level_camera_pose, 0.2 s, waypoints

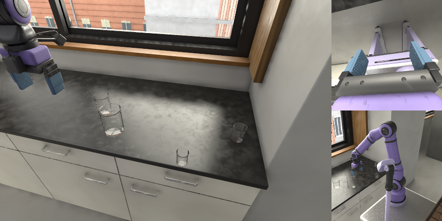R -340 246 435, 0 100 0, 97 0 -25, 94. Camera 578, 0 61 79, 100 0 0
R415561359500600500597500475094

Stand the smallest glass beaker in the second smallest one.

hold
